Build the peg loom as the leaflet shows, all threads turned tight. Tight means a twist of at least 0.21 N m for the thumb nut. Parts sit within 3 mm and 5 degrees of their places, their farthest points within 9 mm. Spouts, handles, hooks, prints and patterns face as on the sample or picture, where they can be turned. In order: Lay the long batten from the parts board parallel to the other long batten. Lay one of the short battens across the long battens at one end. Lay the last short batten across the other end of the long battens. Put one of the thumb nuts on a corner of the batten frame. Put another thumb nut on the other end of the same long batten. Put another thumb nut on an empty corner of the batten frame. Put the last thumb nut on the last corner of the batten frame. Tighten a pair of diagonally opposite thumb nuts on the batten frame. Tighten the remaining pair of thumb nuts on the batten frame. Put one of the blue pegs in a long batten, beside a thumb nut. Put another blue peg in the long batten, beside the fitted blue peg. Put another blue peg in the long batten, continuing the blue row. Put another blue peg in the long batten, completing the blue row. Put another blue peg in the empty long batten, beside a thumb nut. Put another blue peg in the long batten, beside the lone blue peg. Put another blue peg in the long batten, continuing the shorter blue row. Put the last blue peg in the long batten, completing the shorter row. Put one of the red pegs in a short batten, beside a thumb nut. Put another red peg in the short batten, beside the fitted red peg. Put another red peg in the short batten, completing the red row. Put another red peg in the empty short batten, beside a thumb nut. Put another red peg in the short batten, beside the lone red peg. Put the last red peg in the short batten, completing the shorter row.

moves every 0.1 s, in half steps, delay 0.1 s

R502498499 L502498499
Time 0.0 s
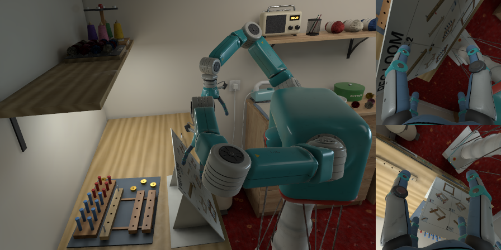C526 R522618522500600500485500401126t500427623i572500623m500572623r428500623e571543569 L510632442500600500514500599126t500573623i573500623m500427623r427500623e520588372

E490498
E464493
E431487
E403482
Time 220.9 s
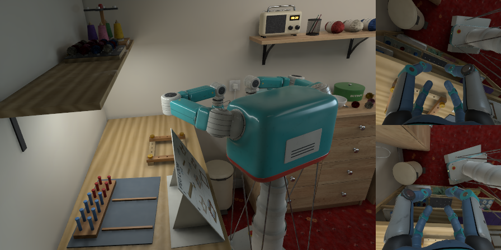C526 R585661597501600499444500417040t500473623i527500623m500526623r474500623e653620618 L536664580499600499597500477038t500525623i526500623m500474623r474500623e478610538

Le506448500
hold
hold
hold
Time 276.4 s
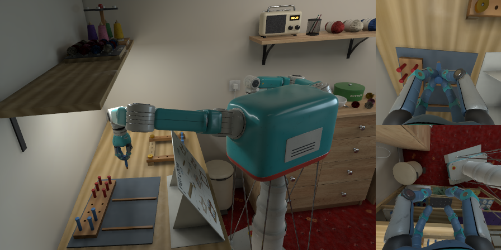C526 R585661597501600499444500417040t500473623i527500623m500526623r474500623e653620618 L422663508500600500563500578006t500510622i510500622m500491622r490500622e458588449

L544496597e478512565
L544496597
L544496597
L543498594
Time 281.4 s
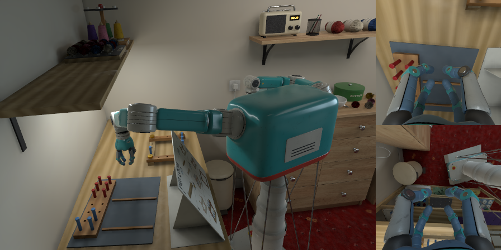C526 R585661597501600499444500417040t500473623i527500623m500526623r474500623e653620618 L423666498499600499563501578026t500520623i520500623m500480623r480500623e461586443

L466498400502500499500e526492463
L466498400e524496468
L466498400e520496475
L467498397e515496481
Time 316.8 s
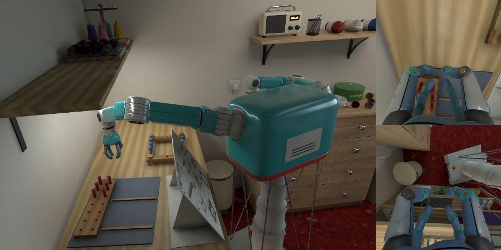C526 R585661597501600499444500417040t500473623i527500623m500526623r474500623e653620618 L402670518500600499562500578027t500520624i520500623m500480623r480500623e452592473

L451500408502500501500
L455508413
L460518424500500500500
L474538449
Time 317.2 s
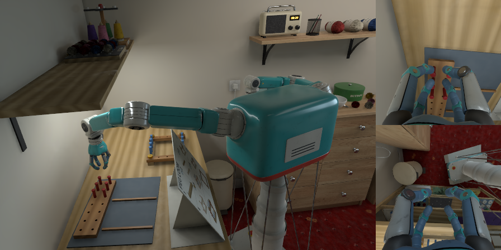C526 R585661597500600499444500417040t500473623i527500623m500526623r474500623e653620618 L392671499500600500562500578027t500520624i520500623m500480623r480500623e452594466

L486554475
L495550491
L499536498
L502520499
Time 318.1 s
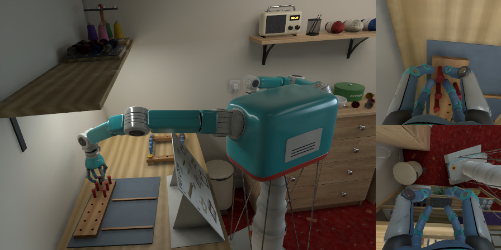C526 R585661597501600499444500417040t500473623i527500623m500526623r474500623e653620618 L389683494500600500562500578026t500520624i520500623m500480623r480500623e450601468

Lt500494500i495500500r504500500
Lt500496500i494500500m500505500r505500500
Lt500496500i495500500m500505500
Lt500496500i494500500m500505500r505500500
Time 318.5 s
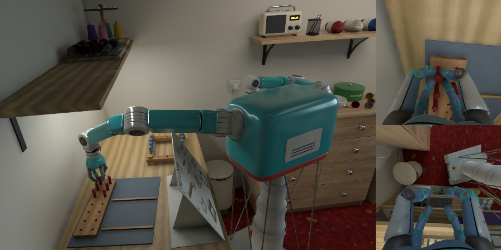C526 R585661597501600499444500417040t500473623i527500623m500526623r474500623e653620618 L390683494500600500562500578014t500513623i514500624m500486623r485500623e451600467

Lm500505500r505500500
L500494500t500499500i498500499m500502499r501500500
L499482498t500493496i489500494m500511494r509500495
L502464499t500488492i482500488m500518488r516500489
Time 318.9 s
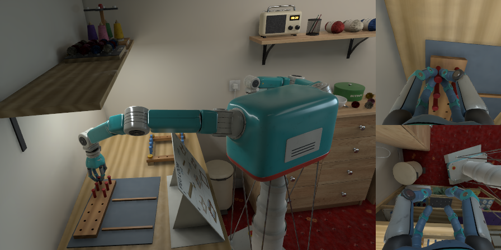C526 R585661597501600499444500417040t500473623i527500623m500526623r474500623e653620618 L390683494500600500562500578010t500511624i511500624m500488624r488500624e451600467

L507446502t500491494i486500491m500514492r513500492
L514438506t500491494i485500491m500515491r513500492
L535452519t500490494i485500491m500515491r514500492
L559474530m500516491
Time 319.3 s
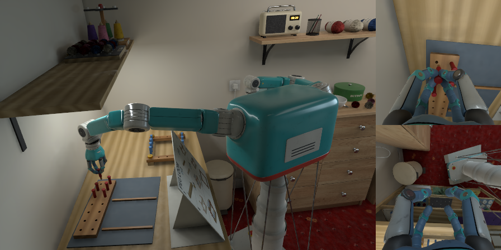C526 R585661597501600499444500417040t500473623i527500623m500526623r474500623e653620618 L392672496500600500562500578007t500510622i510500623m500489623r489500622e452595464

L577490541i484500491
L588496549
L593496551
L595496551
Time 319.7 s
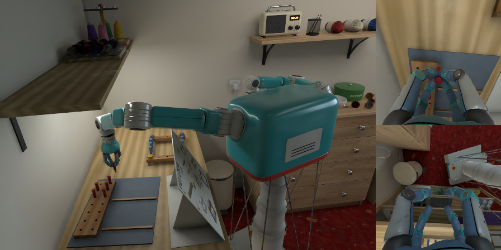C526 R585661597501600499444500417040t500473623i527500623m500526623r474500623e653620618 L409670505500600500562500578007t500510622i510500623m500489623r489500622e455590456

L595498551
L593498551e502490506
L593498551e498490515
L593496551
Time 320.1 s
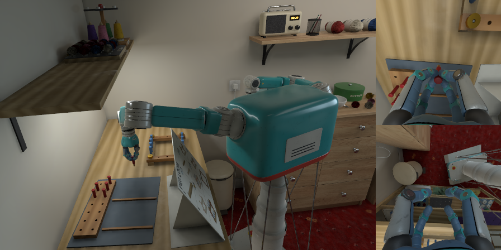C526 R585661597501600499444500417040t500473623i527500623m500526623r474500623e653620618 L429670517500600500562500578007t500510622i510500623m500489623r489500622e456588455

L594498549
L593498551
L593498551500502500500
L593496551
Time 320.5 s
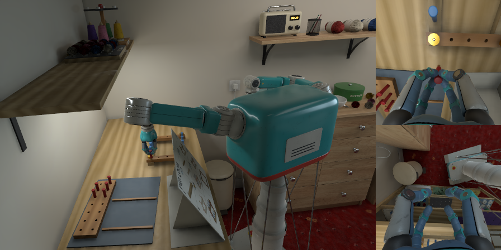C526 R585661597501600499444500417040t500473623i527500623m500526623r474500623e653620618 L449670528500600500563500578007t500510622i510500623m500489623r489500622e454588461

L592498549e493492561
L590498550e496490568
L580502543e499492565
L564508533e498502557
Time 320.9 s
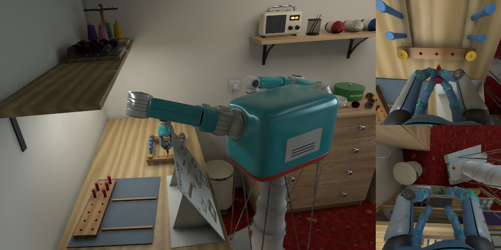C526 R585661597501600499444500417040t500473623i527500623m500526623r474500623e653620618 L469670539499600500563501577007t500510622i510500623m500489623r489500622e453586474

L537518518e499506540
L515526508501500498500e499510523
L504518501
hold
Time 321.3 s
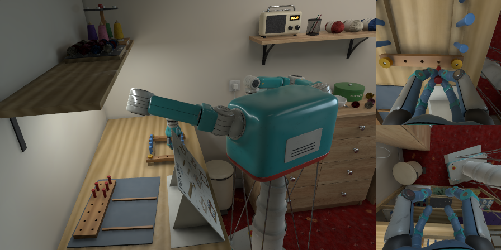C526 R585661597501600499444500417040t500473623i527500623m500526623r474500623e653620618 L476675543500600500563500578007t500510622i510500623m500489623r489500622e453587483

hold
hold
L499498502499500502500
L499500504
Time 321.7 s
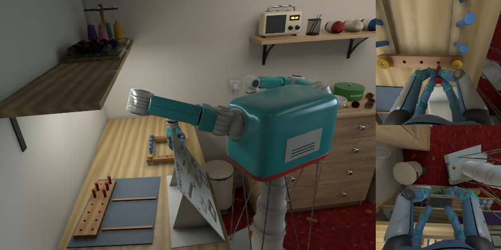C526 R585661597501600499444500417040t500473623i527500623m500526623r474500623e653620618 L476675543500600500563500578007t500510622i510500623m500489623r489500622e453588483

L502500506499500504500
L502500506497500505500
L501500504
L501502502
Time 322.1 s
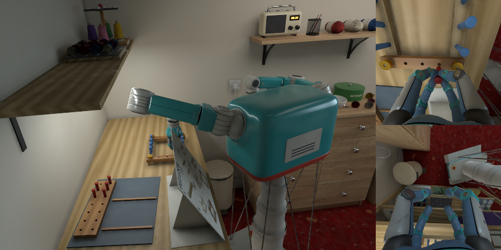C526 R585661597501600499444500417040t500473623i527500623m500526623r474500623e653620618 L476676545497600498563503577007t500510622i510500623m500489623r489500622e453588486

L500504500
L499508498
L501512498
L502514499t500489494i484501490r514501492
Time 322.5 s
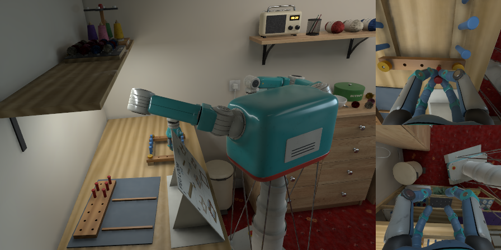C526 R585661597501600499444500417040t500473623i527500623m500526623r474500623e653620618 L476678545497600498563503578007t500510622i510500623m500489622r489500622e453588488

L499516498t500488493i482501489m500518489r516501491
L499516498t500486492i480501487m500520487r518501489
Lt500485491i478501485m500522485r520501487
Li478501485r520501487
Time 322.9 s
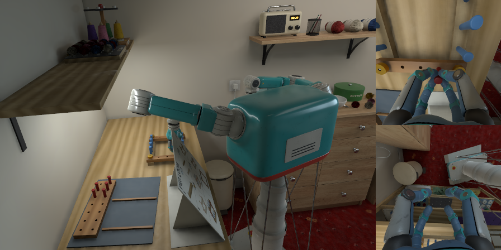C526 R585661597500600499444500417040t500473623i527500623m500526623r474500623e653620618 L476680545497600498563503578006t500509622i509500622m500489622r489500622e453590489

Li478501485r520501487
Li478501486r520501488
L501506498i478501486r519501488
L501512498i478501486r519501488
L499518496i478501486r519501488
L499514496i478501486r519501488
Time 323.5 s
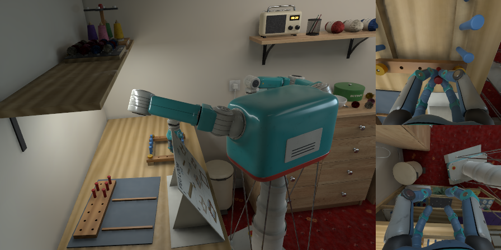C526 R585661597500600499444500417040t500473623i527500623m500526623r474500623e653620618 L476681545497600498563503578006t500509622i509500622m500490622r489500622e453590489

Li478500485r521500487
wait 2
L499504498t500492496i488500493m500512494r511500494
L499498498t500501500i499500500m500501500r501500500
L499496498t500501500i501500500m500499500r499500500
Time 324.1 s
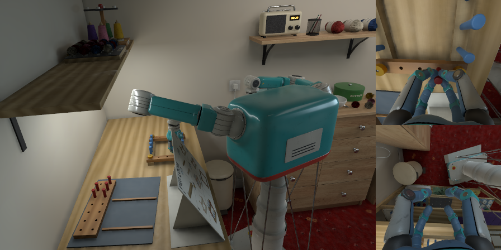C526 R585661597500600499444500417040t500473623i527500623m500526623r474500623e653620618 L476681545497600498563503578007t500509622i509500622m500489622r489500622e453590489

L499492498t500503500i502500500m500498500r498500500
L500478500t500503499i503500499m500497499r497500499
L499464498t500507500i508500500m500493500r493500500
L491456492t500508500i509500500m500492500r492500500
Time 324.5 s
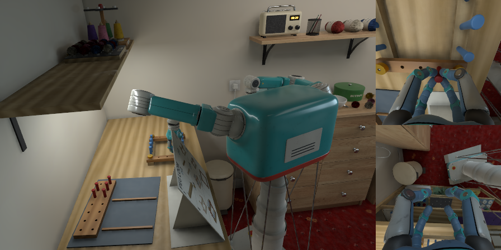C526 R585661597501600499444500417040t500473623i527500623m500526623r474500623e653620618 L476679545497600498563503578014t500513623i513500623m500486623r486500623e453590488

L478456482t500506501i507500501m500495501r494500501
L454472466r498500501
L432488454i501500500
L421496445
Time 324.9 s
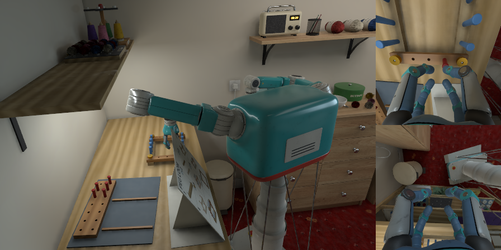C526 R585661597500600499444500417040t500473623i527500623m500526623r474500623e653620618 L470672541497600498563503577027t500521623i520500623m500480623r479500623e453587480

L416498442
L414498442500500500500t500499500
L416498442501500498500
L416498442
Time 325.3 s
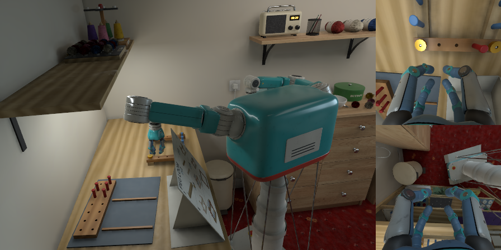C526 R585661597500600499444500417040t500473623i527500623m500526623r474500623e653620618 L452671529498600498563503578027t500521623i520500623m500480623r480500623e454588464

L416498442
L416498442
L416498442500498500500
L414498442
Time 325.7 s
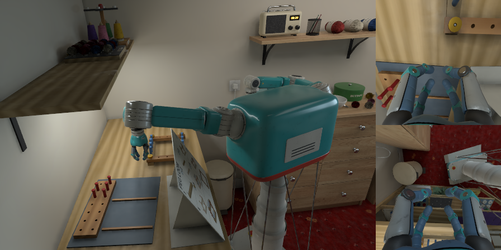C526 R585661597500600499444500417040t500473623i527500623m500526623r474500623e653620618 L434671517499600499563501578026t500520623i520500623m500480623r480500623e456589454

L414496442502500499500
L416498442
L416498444
L424502450500500500500e493504517
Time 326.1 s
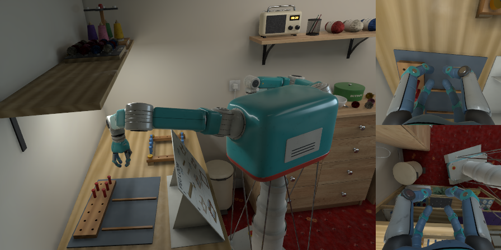C526 R585661597500600499444500417040t500473623i527500623m500526623r474500623e653620618 L415671504500600500562500578026t500520623i520500623m500480623r480500623e457589452

L439510458e492500523
L460530472e489508526
L479548485
L494550493
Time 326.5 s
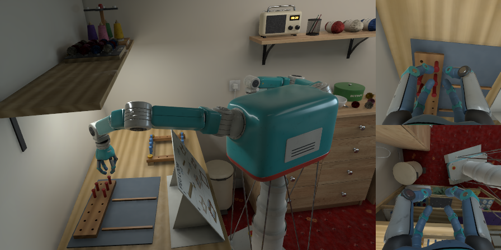C526 R585661597500600499444500417040t500473623i527500623m500526623r474500623e653620618 L402675495500600500562500578026t500520623i520500623m500480623r480500623e455590456

L499536498
L502518499
hold
hold
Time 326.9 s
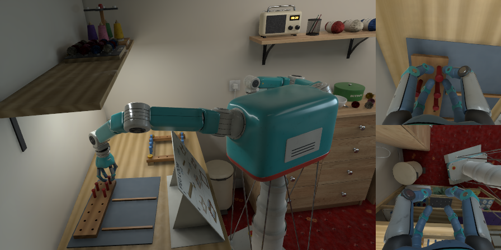C526 R585661597501600499444500417040t500473623i527500623m500526623r474500623e653620618 L401683494500600500562500578026t500520623i520500623m500480623r480500623e453593460

hold
L502498499t500495500i495500500m500505500r505500500
hold
Lt500495500m500505500r505500500
L501498498t500495500i495500500m500505500r505500500
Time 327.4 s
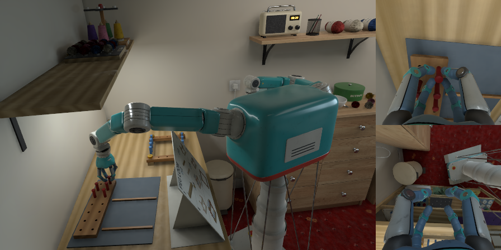C526 R585661597501600499444500417040t500473623i527500623m500526623r474500623e653620618 L401683495500600500562500578019t500516623i517500623m500484623r483500623e453593460

Lt500495500i495500500m500505500r505500500
Lt500495500i495500500m500506500r505500500
Li495500500r505500500
L502494499t500494497i492500496m500509495r509500496
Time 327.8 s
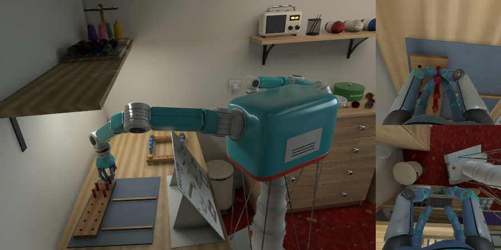C526 R585661597501600499444500417040t500473623i527500623m500526623r474500623e653620618 L401683494500600500562500578010t500511624i512500623m500488624r488500624e453593459

L502482499t500488492i484500489m500518488r517500489
L500464500t500487491i482500487m500520486r519500487
L502442501t500488493i484500490m500517489r516500489
L509432503t500486491i481500488m500520486r519500487
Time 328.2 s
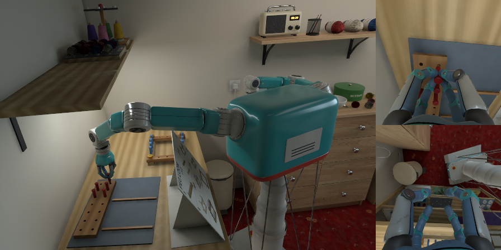C526 R585661597501600499444500417040t500473623i527500623m500526623r474500623e653620618 L401678495500600500562500578007t500510622i510500622m500490622r490500622e454592458

L526444517t500485491i480500487m500521486r520500486
L543466531m500522486
L562484546
L575494555
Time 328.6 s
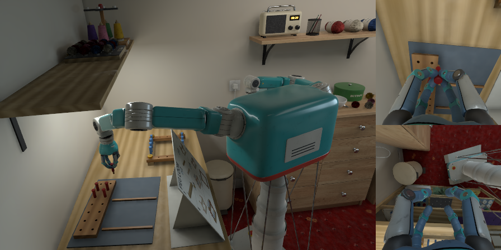C526 R585661597501600499444500417040t500473623i527500623m500526623r474500623e653620618 L408669500500600500562500578006t500510622i510500622m500490622r490500622e456589453

L581496559
L583498561
L584498562
L583498561
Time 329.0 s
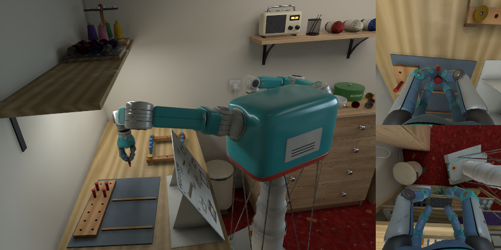C526 R585661597501600499444500417040t500473623i527500623m500526623r474500623e653620618 L425669513500600500562500578006t500510622i510500622m500490622r490500622e457588453

L583498561
L583496561e491492540
L583496561e492490548
L581496561502502499500e491492555
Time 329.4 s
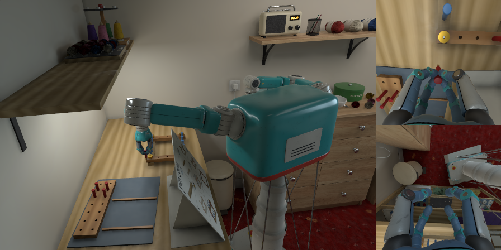C526 R585661597501600499444500417040t500473623i527500623m500526623r474500623e653620618 L443668526500600500562500578006t500510622i510500622m500490622r490500622e455587459

L581498559
L578500558
L564510547
L545520532
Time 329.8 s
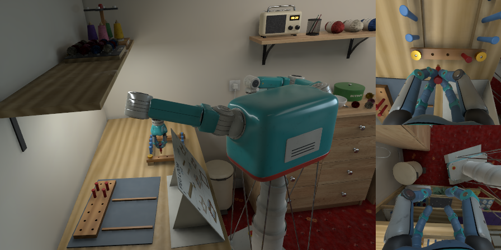C526 R585661597501600499444500417040t500473623i527500623m500526623r474500623e653620618 L460669540500600500563500578006t500510622i510500622m500490622r490500622e453586472

L526526515
L510528505
L502518499
hold
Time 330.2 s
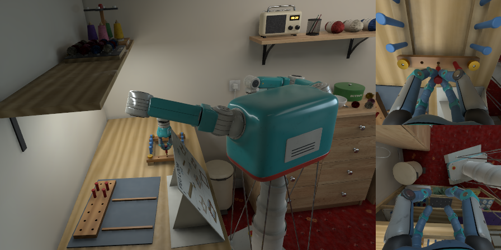C526 R585661597501600499444500417040t500473623i527500623m500526623r474500623e653620618 L465675543500600500563500578006t500510622i510500622m500490622r490500622e452588479

L499498498
hold
hold
L501500502496500499500
L501502504
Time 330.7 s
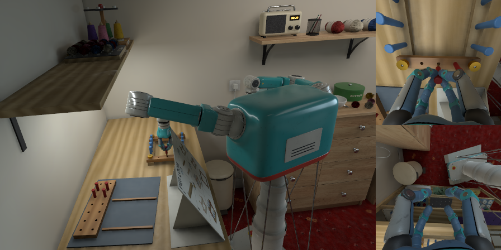C526 R585661597501600499444500417040t500473623i527500623m500526623r474500623e653620618 L465675543500600500563500578006t500510622i510500622m500490622r490500622e452588480

L501504504496500499500
L500504500
L499506498
L499508498
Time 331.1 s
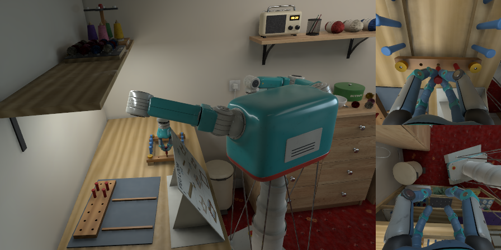C526 R585661597501600499444500417040t500473623i527500623m500526623r474500623e653620618 L465677544501600497563502578006t500510622i510500622m500490622r490500622e452589482

L502510499
L502514499
L499518498
L499518498
